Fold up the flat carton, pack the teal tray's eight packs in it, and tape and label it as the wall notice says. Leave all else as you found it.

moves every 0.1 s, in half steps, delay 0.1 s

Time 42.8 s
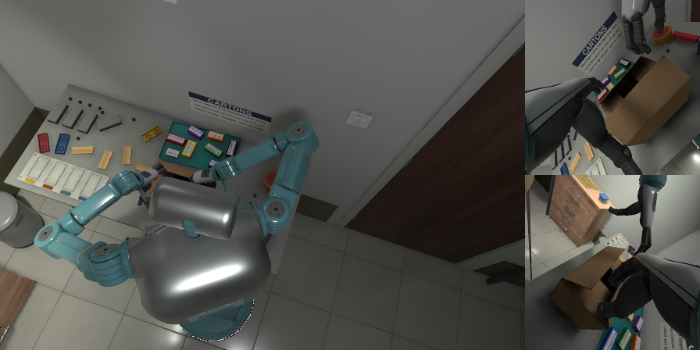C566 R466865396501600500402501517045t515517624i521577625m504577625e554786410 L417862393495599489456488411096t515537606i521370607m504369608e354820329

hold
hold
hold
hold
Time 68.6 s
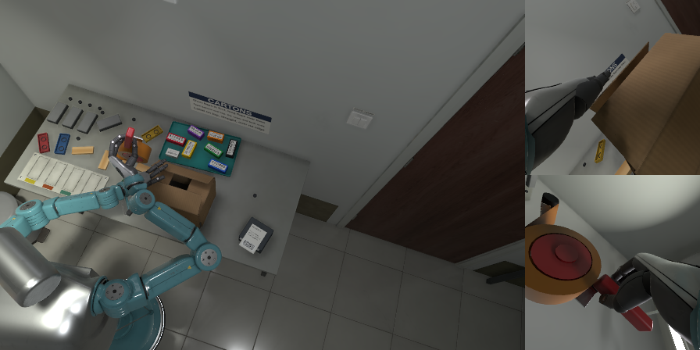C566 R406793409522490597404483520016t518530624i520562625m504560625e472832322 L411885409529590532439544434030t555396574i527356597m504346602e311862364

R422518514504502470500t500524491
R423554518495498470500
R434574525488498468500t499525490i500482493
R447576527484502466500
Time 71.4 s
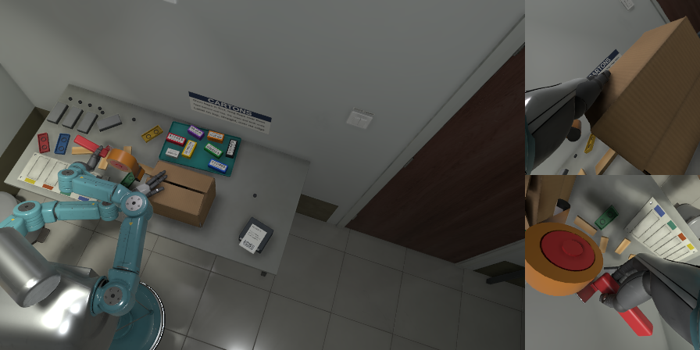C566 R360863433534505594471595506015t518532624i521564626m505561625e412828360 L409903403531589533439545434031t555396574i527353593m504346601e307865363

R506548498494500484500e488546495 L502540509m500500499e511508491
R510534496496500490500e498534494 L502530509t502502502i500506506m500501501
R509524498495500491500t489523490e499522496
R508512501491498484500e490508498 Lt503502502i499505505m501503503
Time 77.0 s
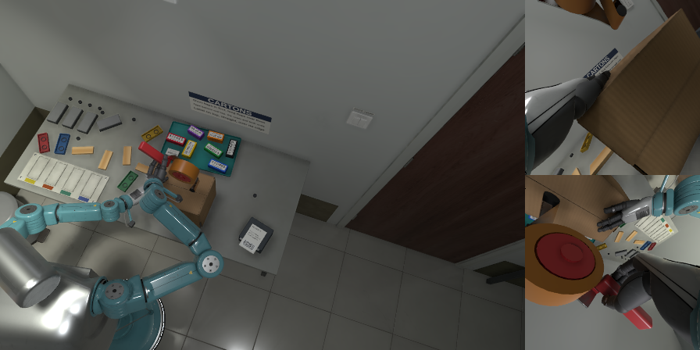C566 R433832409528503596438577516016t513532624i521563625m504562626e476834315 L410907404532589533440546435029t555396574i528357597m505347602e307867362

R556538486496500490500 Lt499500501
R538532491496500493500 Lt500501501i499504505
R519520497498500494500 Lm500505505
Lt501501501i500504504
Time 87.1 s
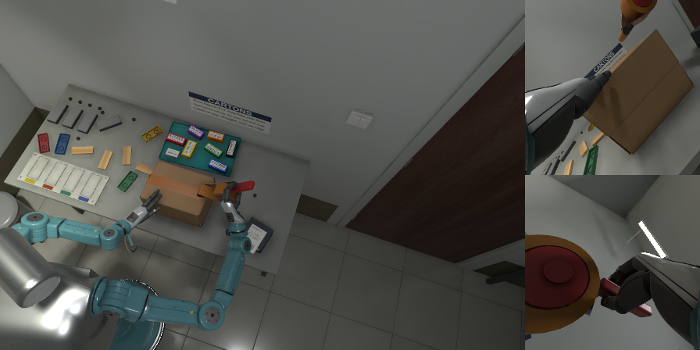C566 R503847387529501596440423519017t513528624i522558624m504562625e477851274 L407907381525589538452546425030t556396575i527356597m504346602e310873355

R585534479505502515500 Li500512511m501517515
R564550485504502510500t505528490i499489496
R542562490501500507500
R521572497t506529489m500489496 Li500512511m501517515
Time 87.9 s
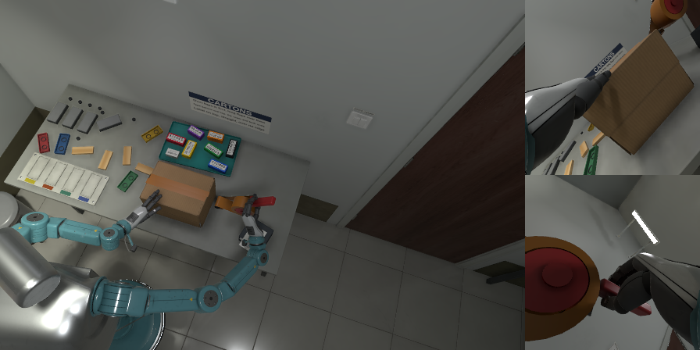C566 R518869383529501596446418517017t513528624i521558624m504562625e473861288 L407907381526589538452546425029t556396575i527357597m504347602e310873355

hold
Li500511511
hold
hold
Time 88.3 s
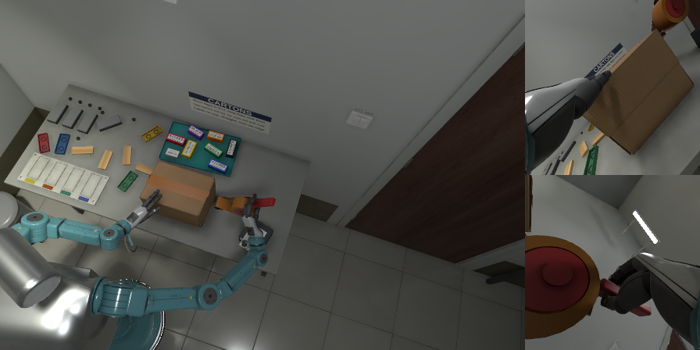C566 R518871383529501596446418517017t513528624i522558624m504562625e472862290 L407907381526589538452546425029t556396575i527357597m504347602e310873355

Rt507527490m500490496
R501500502500500500500
hold
hold
R483510504502502506500t506529489 Lm501516515
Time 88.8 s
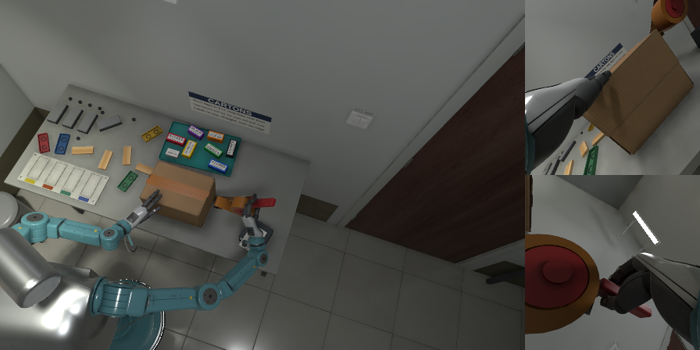C566 R518871383529501596445418517017t514528624i522558624m504562625e472862290 L407907381526589538452546425029t556396575i527357597m504347602e310873355

R464518507505504512500 Li499511510
R468516506507504523500
R487508503512502532500
R497504503513500536500 Lm501517515
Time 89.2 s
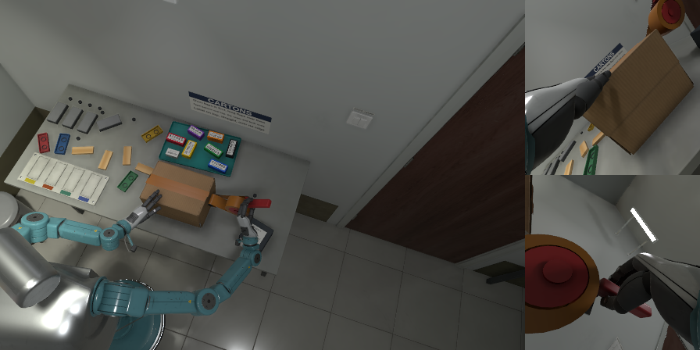C566 R513873383531500595453413516017t514528624i522558624m504562625e470866285 L407907381526589538452546425030t556396575i527357597m504346602e310873355

R500504503511498538500
R500504503511500538500 Li499511511
R500504503511500538500t511528489i499490496 Li500512511
R500504503511500538500
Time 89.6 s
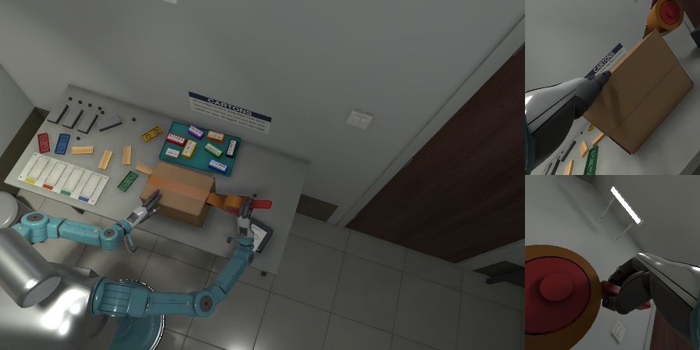C566 R513874383531500595477403508017t509528624i521557624m504564625e467870284 L407907381525589538452546425030t556396575i527357597m504347602e310873355

R500504503512500535500t515529490i499492497m500487495 Li500511511
R498504501508500525500t517530489 Li499512512
hold
Rt520531489i499495498m500487495 Li500511511
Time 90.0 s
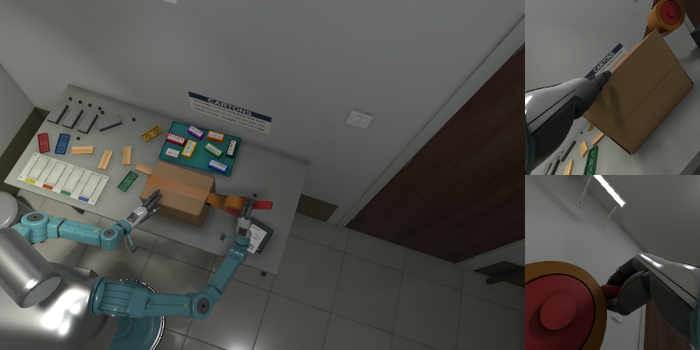C566 R513875383531500595499400501017t505527623i521555623m504564626e464874283 L407907381525589538452546425029t556396575i527357597m504347602e310873355

Rt521530489i499496498 Li500511511
hold
R498494507e504494502 Lm501516515
R499490511e505492503
R499494508
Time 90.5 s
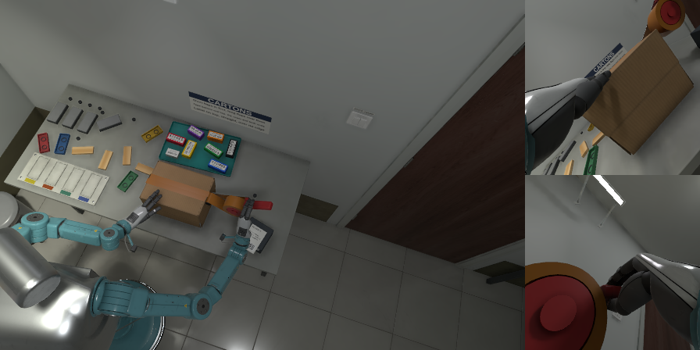C566 R513874383531500595499400501017t505527623i520555623m505564626e464873283 L407907381525589538452546425030t556396575i527357597m504347602e310873355

R500506506t522530489m499486494 L496530501
R498514504
R497520505
R495522504
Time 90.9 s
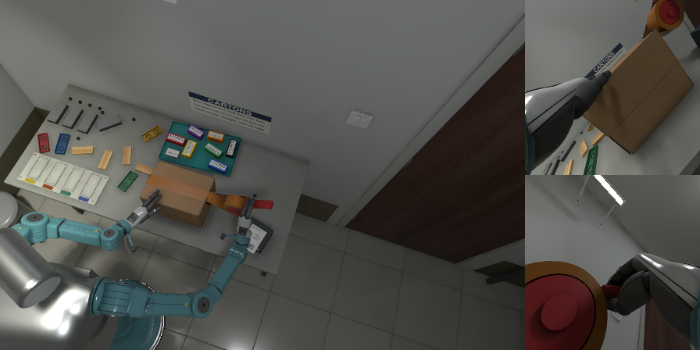C566 R513875383531500595499400500017t505528623i520555623m504564626e464873284 L407907381525589538452546425030t556396575i527356597m504346602e310873355

R495522504
R495524507 Lm502517515
R495524507
R497524505 Li500512511
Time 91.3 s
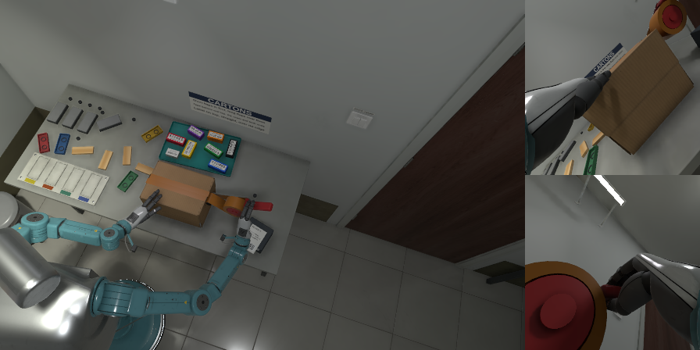C566 R513879384531500595499400500017t505527623i520555623m503565626e463874287 L407907381525589538452546425030t556396575i527356597m504346602e310873355

R497522505
R495518504
R495510504500498500500
R500496503495500488500
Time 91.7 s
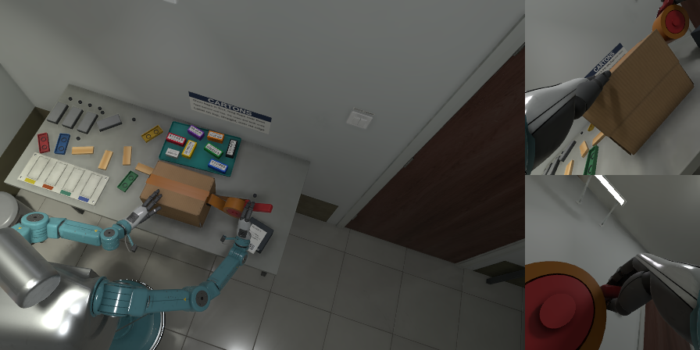C566 R513883383531500595499400500017t505527623i520555623m503564626e462875291 L407907381525589538452546425029t556396575i527357597m504347602e310873355

R507486502492500475500
R510480499490500467500
R510478499488500465500t520532488i500493498m501487495
R511478498488502465500
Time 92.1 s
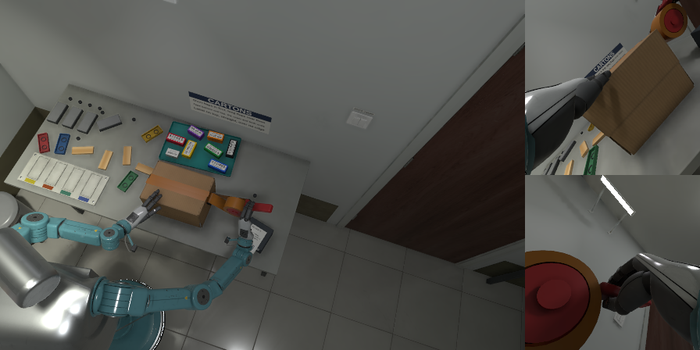C566 R515880383532500595478403507017t511527624i520557624m503563625e466871291 L407907381525589538452546425029t556396575i527357597m504347602e310873355

R513478497491502465500t516532487i500491496
R514478498490502467500i499489495
R513478500490500467500t511529488m500491496 Li500511510m501516515
R513478497488502465500t509529488m500492497
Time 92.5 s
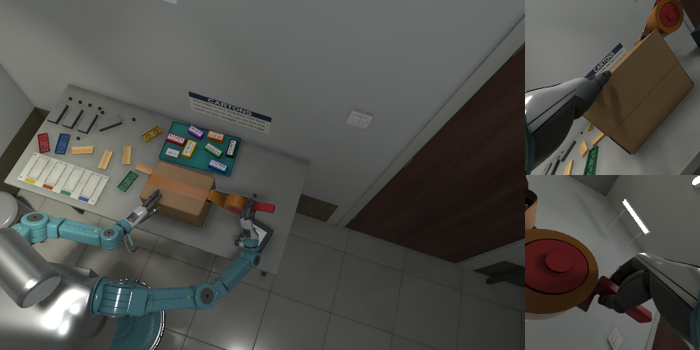C566 R517876382532499595456411514016t520528624i521559624m504560624e469867291 L407907381525589538452546425029t556396575i527357597m505347602e310873355

R513478497488502465500
R501472502488500465500t504530488i500486495 Li500512511
R492466507488498465500 Li500512512
R485460507488498465500t502529488m501494497
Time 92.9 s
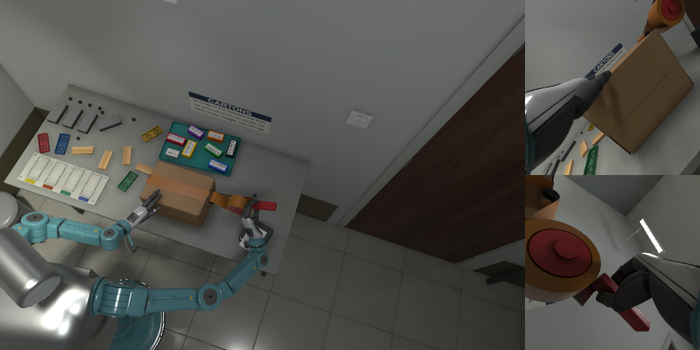C566 R518870382532498595432430522015t524530624i520560625m503559624e474859287 L407907381525589538452546425030t556396575i527357597m504346602e310873355

R482460507488500465500t501528489 L496526501i499512512
R482460507488498465500t499527490 L497512505i499511511
R484460509488498465500 L498492510
R484458509488498465500t498526490i500486495 L497460505e508472522
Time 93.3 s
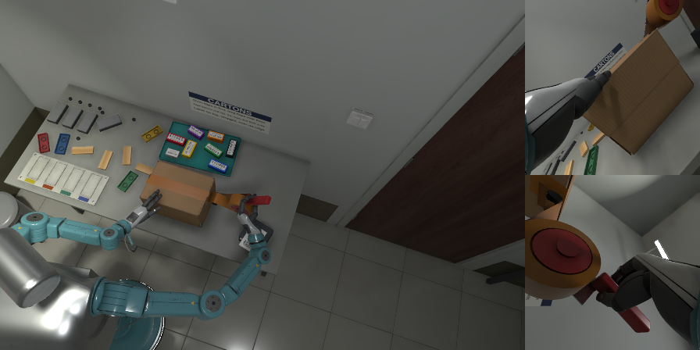C566 R515863383531498595417450526014t524530624i520561625m504559624e478851281 L407906381525589538452545425028t556396575i527358599m505348604e310873356

R482458507488498465500e520424480 L490432498i499508507m501513511e504466529
R481458506488498465500t497526490m501494498e515422484 L466428503492508507500i500499499m500506504e470468536
R478460505488498465500e508448482 L439444515494516505500i500491492m499490491e433472539
R477460507488498465500t496526490e500478479 L417464529494520505500i500490490m499485487e404474538
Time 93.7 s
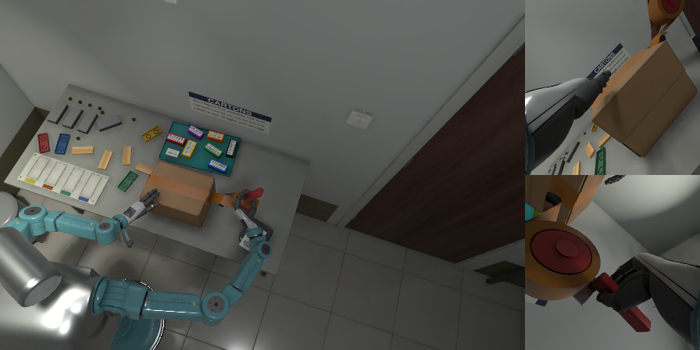C566 R511854384529498596407476528015t524530624i521561625m504559624e481836277 L404895382522592533448540424016t556396575i526367607m506363617e308867361

R480456507487498464500 L409478536494522505500m499488489e388472533
R483454504489498462500t495525490 L406486538494524505500i500497496m499494493e382466525
R483452504489498462500t494525491 L406486538494524505500e380460517
R481454506490500464500t493525491 L405486540495524504500m500498498e385452507
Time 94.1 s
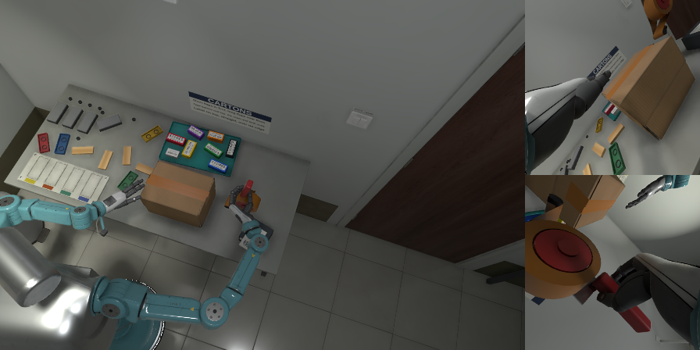C566 R506846386527500596404504527015t523531624i521561625m504559625e481833273 L386889388523594526435535432028t556396575i526357598m505349604e286861368

R482456507490500464500 L411486540495524504500
R490470504493500477500t492524491 L441492527494516502500
R497488503498500491500
Rt491523491 L500500500
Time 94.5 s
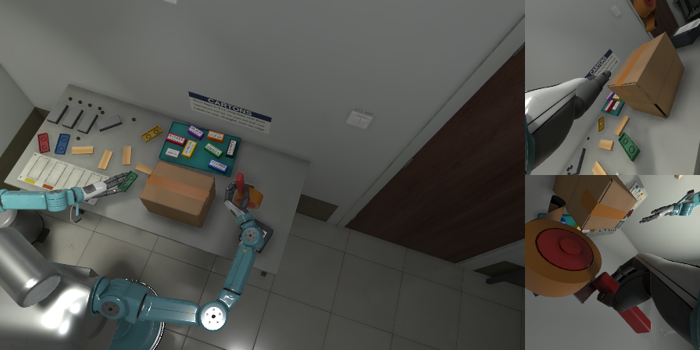C566 R503838387527500596408529526015t523531624i521562625m504560625e481831272 L368886396525595518424531442030t556396575i526357597m504346602e264851369

R502500499
Rt490523491
R499496498499500498500
R500498500t489523491i500485495 L497502500
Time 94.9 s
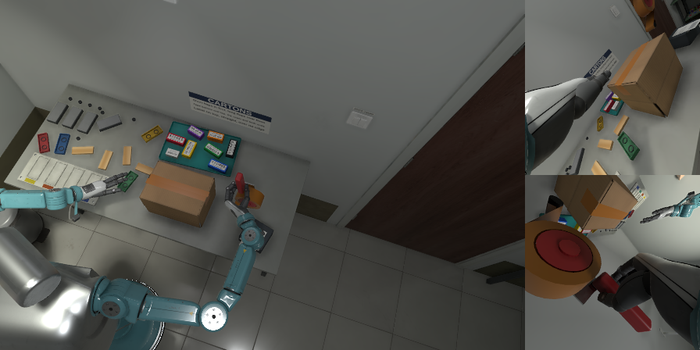C566 R503838387527500596408528526015t522531624i520562625m504560625e481831272 L368886396525595518424531442030t556396575i526357597m505346602e265851369

hold
hold
Rt489523490
hold
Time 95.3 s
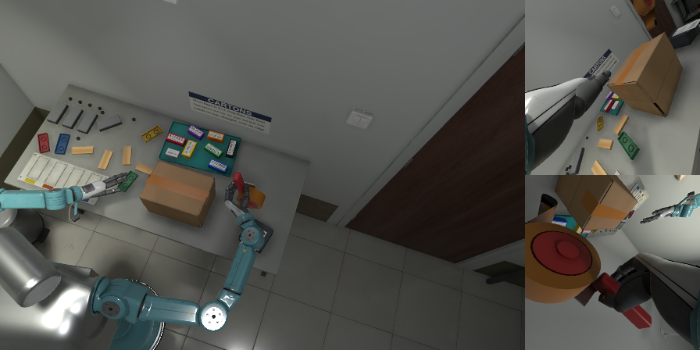C566 R503838387527500596408529526015t519531624i521563626m504561626e481831272 L368887396525595518424530442030t556396575i526357597m505346602e264851369

hold
B500498500
Rt493524490i499483493m501489495 B501493502
B501485504
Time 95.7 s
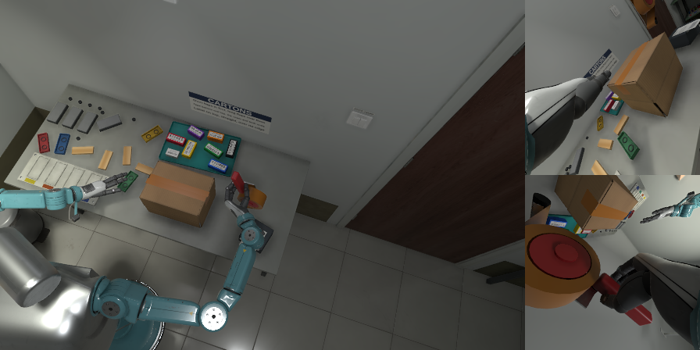C566 R503838387527500596408529526016t516531624i521563626m504562626e482831272 L368887396525595518424530442030t556396575i526357597m505346602e265851369

B502475506
Rt493526489i500482493 B503467509
B504460511
Rm500489495 B504453512
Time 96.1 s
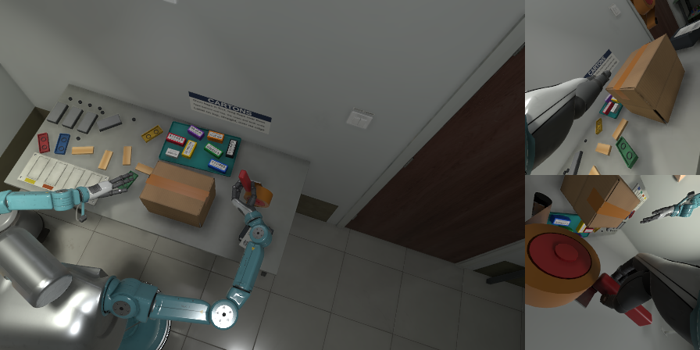C566 R513838390525500597407529524016t516531624i521562625m505562626e496831275 L378887395524595519426531440030t556396575i526357597m505346602e277852365

L500500500 B504447514
B505442515
B506438516
B506434517
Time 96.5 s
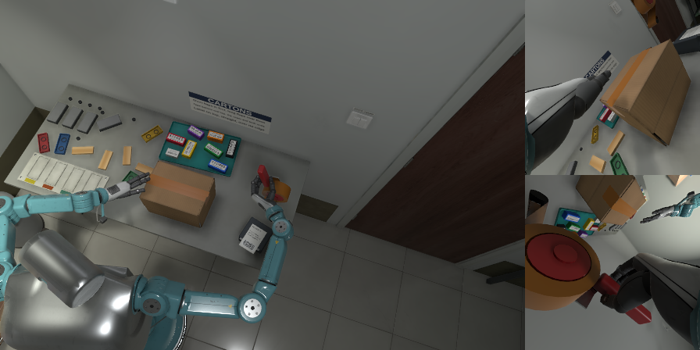C566 R532838396521500598406529520016t516531624i522562625m504562626e522831280 L397886395523595520428531437030t556396575i526357597m505346602e299852361

R500500500500500497500 B506432518
B506432518
R500498500 B506432518
B506433517
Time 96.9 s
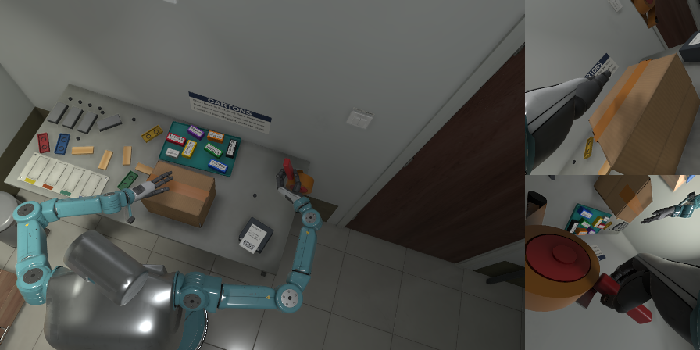C566 R553838403516500599406529515016t516531624i522562625m504562625e545831286 L418887396522595521432530434030t556396575i526357597m505346602e318851358

B506436517
B506440516
B505444515
B505449513
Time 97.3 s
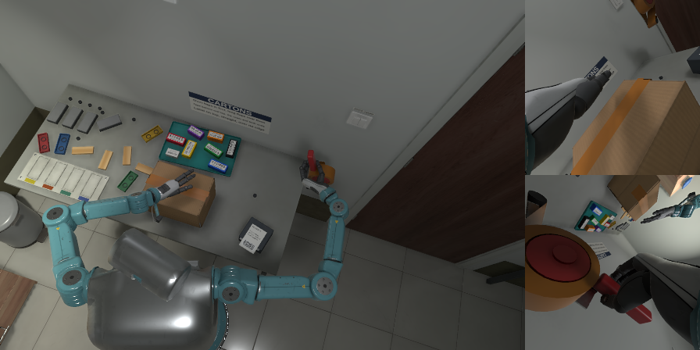C566 R578838414510500600405529510016t516531624i522562625m504562625e579831298 L443887399521595522436530430030t556396575i526357597m505346602e348851354

B504455512
B503462510
B502470508
B502478505
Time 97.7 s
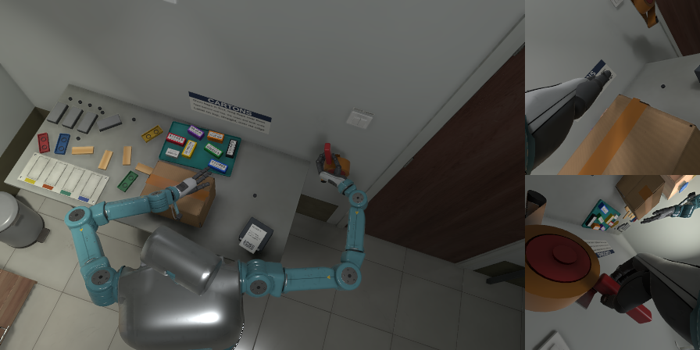C566 R591838420507500600405529506016t516531624i522562625m504563625e593831303 L457887401520595523438530428030t556396575i526357597m505346602e361851353

B501486503
hold
hold
hold
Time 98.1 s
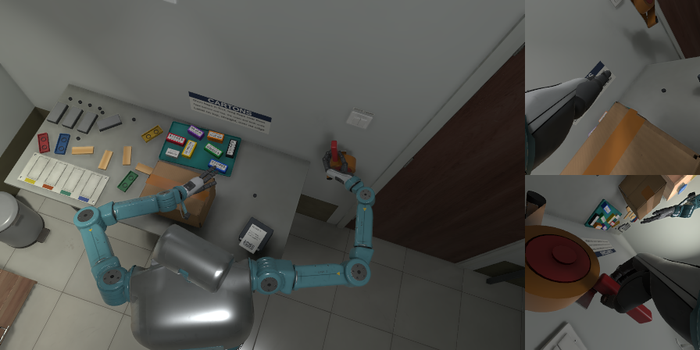C566 R596838423506500600405529505016t516531624i522562625m504563625e599831305 L462887402520595523439530427030t556396575i526357597m505346602e367851353

hold
hold
hold
hold
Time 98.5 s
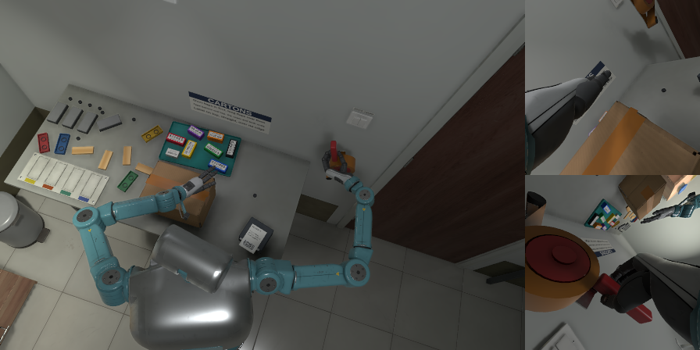C566 R596838423506500600405529506016t516531624i522562625m504563625e599831305 L462887402520595523439530427030t556396575i526357597m505346602e366851353

hold
hold
R475532500505502509500
R446564502509504520500
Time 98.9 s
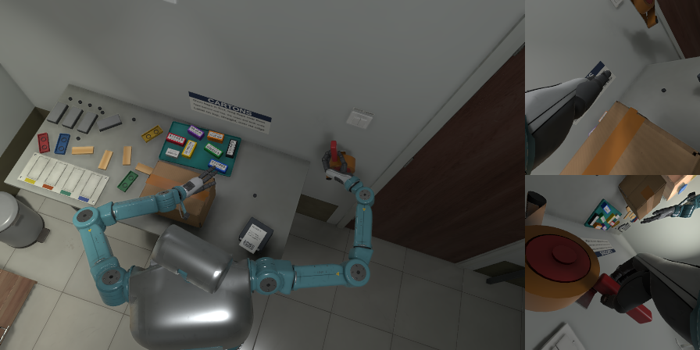C566 R596838423506500600405529506016t516531624i522562625m504563625e599831305 L462887402520595523439530427030t556396575i526357597m505346602e366851353

R433576511509502525500
R433570523507500526500
R437566530504504528500
R438566529501508527500
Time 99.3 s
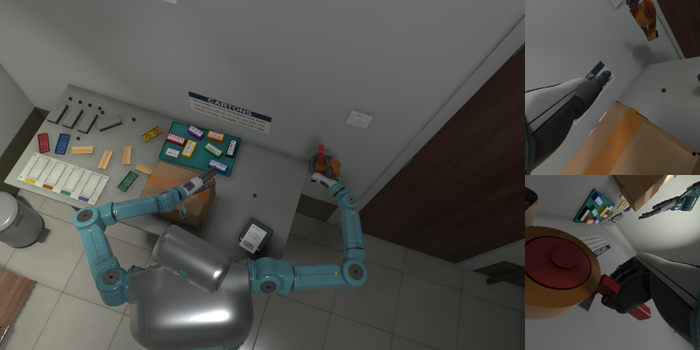C566 R583852425508495600401512508016t514531623i522562625m504563626e598838305 L462887402520595523439530427030t556396575i526357597m505346602e367851353

R435566531499508523500
R431564537498506522500
R431558544496502522500
R433550545494500522500
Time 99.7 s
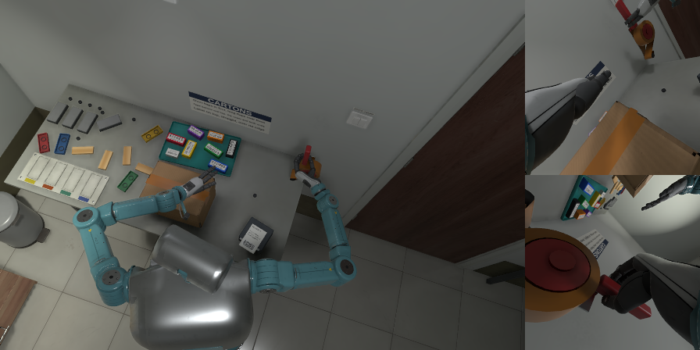C566 R570867432515497599401493514016t513531623i522561625m504563626e593854311 L462887402520595523439530427030t556396575i526357597m505346602e367851353

R455530531496498514500
hold
Rt498526490m500487495
R501498497
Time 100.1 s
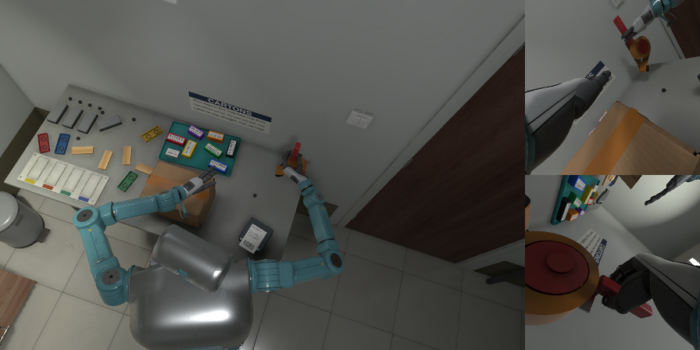C566 R561874439514501599403483514016t512531623i522561625m504563626e587863318 L462887402520595523439530427030t556396575i526357597m505346602e366851353

R499502498
R498540501
R500580500
R499586498t500527489i498485494
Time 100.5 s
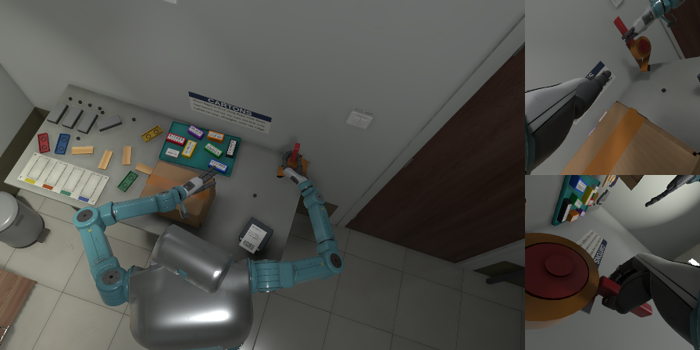C566 R561877439514501599402483514016t512530624i522560625m504563626e585864318 L462887402520595523439530427030t556396575i526357597m505346602e367851353

R497560499499498498500
R488526502497490490500
R477506503493480479500
R473500505492474473500t501527489
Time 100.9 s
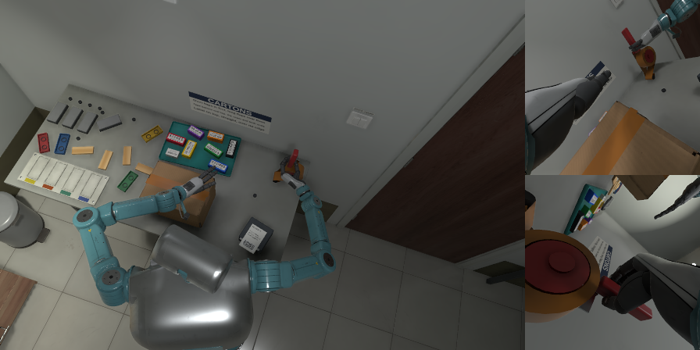C566 R559890439511501599402485511016t512530624i521560625m504562625e581869321 L462886402520595523439531427030t556396575i526357597m505346602e366851353

R476494506494472472500
R474494503494472472500
R474494503494472472500
R474496503494472472500
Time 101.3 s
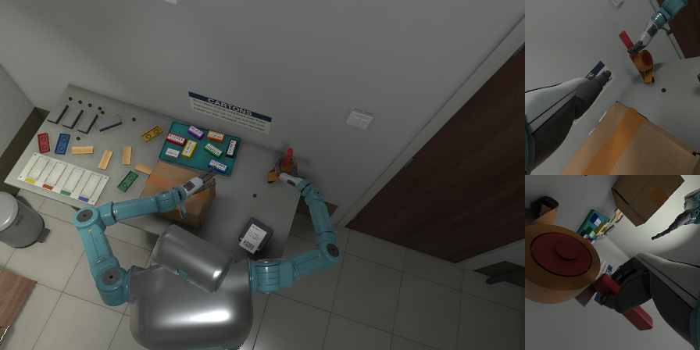C566 R553889440492505600400505491015t517530624i521562625m504560625e585860327 L462887402520595523439530427030t556396575i526357597m505346602e367852353

R473500501494472472500t495527489i499482493m501492496
R474502498493472470500
R473506496493472470500
R473510496494472472500
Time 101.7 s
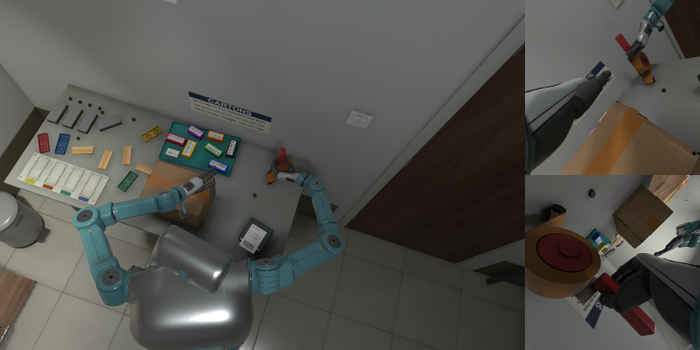C566 R546889440473513596407523471015t518530624i519562625m504559624e585853334 L462887402520595523439531427030t556396575i526357597m505346602e367851353

R474514494494472472500t493527489
R474520494491472471500
R476524493490472469500
R476526490492472468500
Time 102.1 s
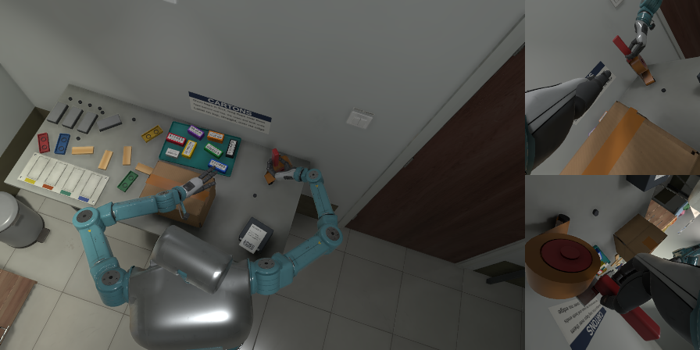C566 R540889439458523588421539453016t514529624i519562625m504559624e584849341 L462886402520595523439531427030t556396575i526357597m505346602e367851353

R478530489493472470500i501481493m500494498
R482534487493472470500
R481528490494472472500t507530490i501484494
R480516488494472472500
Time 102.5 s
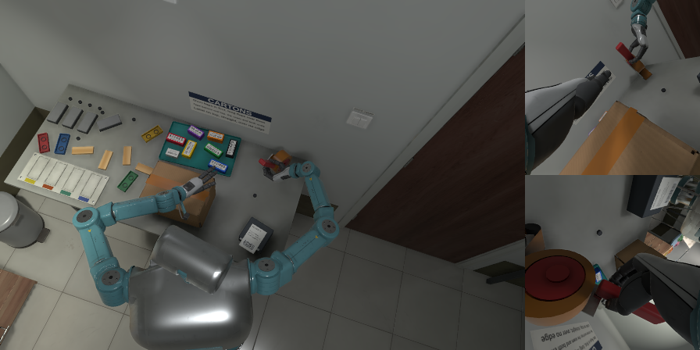C566 R536895436448537577442550436015t504529623i520559625m504561625e580847347 L462887402520595523439530427030t556396575i526357597m505346602e367852353

R480516484494472472500t511527491i500486494m500491496
R484520484495472473500t511525491
R489524483495472473500t511524492i498486494
R490524482495472473500t512524492i498487495
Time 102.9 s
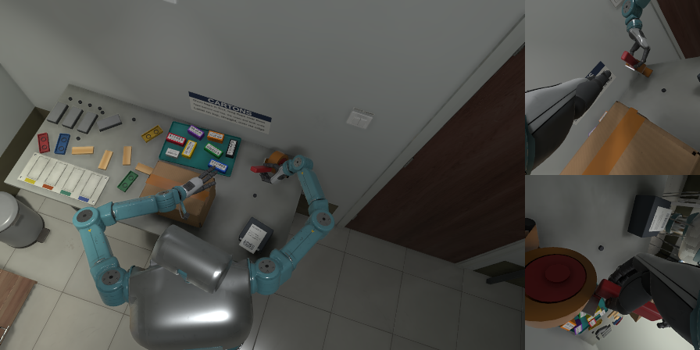C566 R532900432442551563468557424015t505530623i522560625m504562625e576845353 L462886402520595523439530427030t556396575i526357597m505346602e366851353

R490526482495474473500t512525492
R492528481495474473500t512525491
R495528482494472472500t513525491
R498530480494472472500
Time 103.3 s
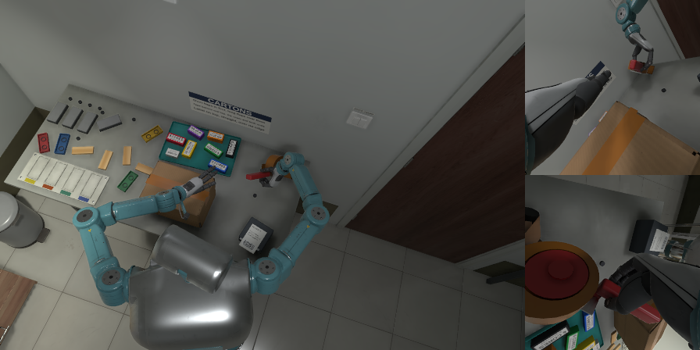C566 R530906428442565549495558418016t507530623i521560625m504562625e571844357 L462887402520595523439530427030t556396575i526357597m505346602e367851353

R498530480493474474500t513526491i499486495
R502532478493474474500
R503532480495472473500t514526490
R506530481495472473500
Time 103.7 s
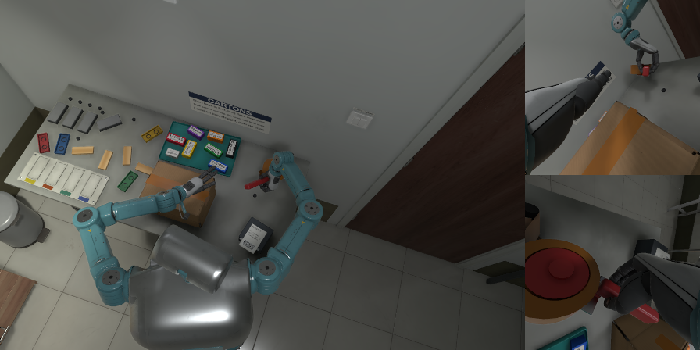C566 R530913423449579535524552418016t508530623i521560625m504562625e566843361 L462887402520595523439530427030t556396575i526357597m505346602e366851353

R507530480493474474500
R509532479493474474500t513527490i499485494e478498514
R512532480493474474500
R513528482494474476500
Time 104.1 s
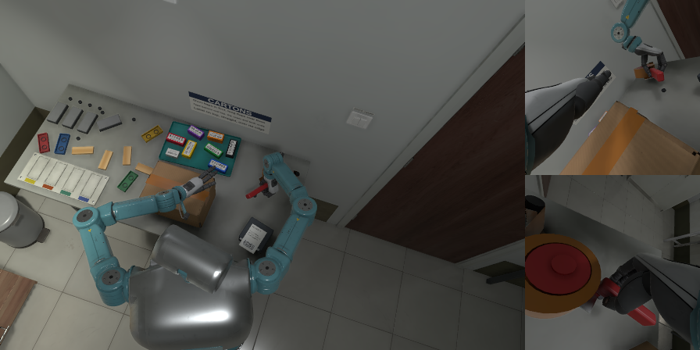C566 R532920418460589521550541423016t511530624i520561625m504561625e561844364 L462887402520595523439530427030t556396575i526357597m505346602e366852353

R515528481495474473500
R517526482495472473500
R518526483493472474500t510528489m501493497
R520526482493474474500
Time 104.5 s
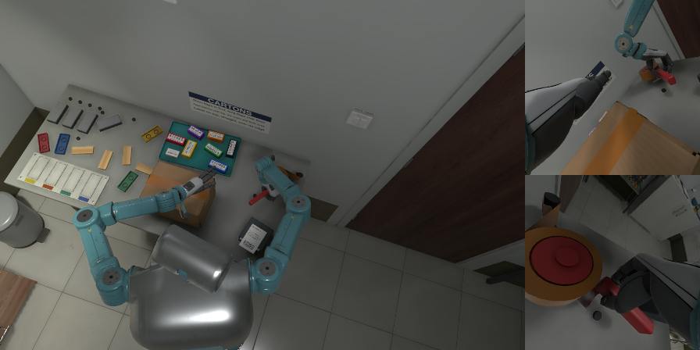C566 R535927414475596511571526434016t515529624i520561625m504560625e557845367 L462887402520595523439530427030t556396575i526357597m505346602e367852353

R520526482495474473500
R521524484496474475500
R519524485496474475500
R513516491496482484500t504528489i501483494m500495498
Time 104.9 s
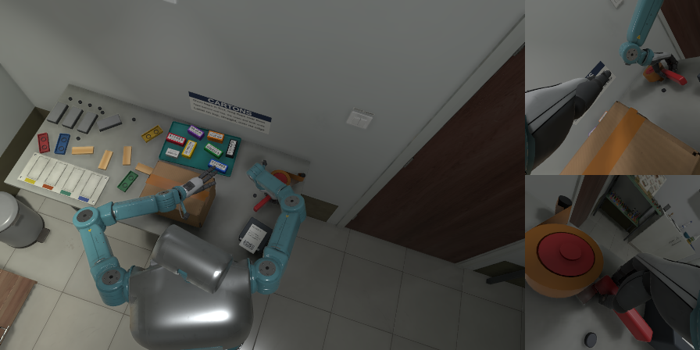C566 R541933410493600503586507449016t518529624i519561625m504558624e553847368 L462887402520595523439530427030t556396575i526357597m505346602e367852353

hold
hold
Rt501527489i499481492
R500500500502500499500
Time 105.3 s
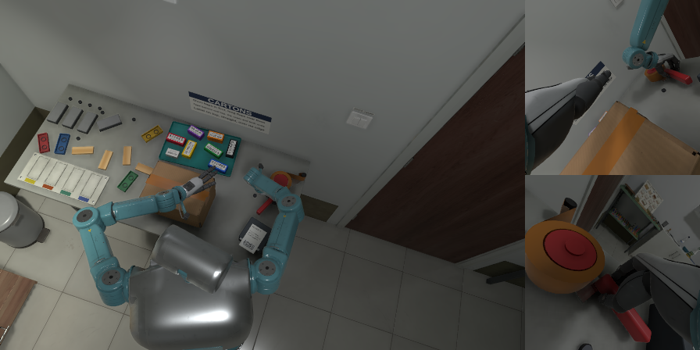C566 R542935409500600501590500457015t520530624i521563626m504559624e551848368 L462887402520595523439530427030t556396575i526357597m505346602e366852353

R504500498502488499500t500526490i499482493m500496499
R509500495500472500500
R513500495500464500500
R514500497501464502500
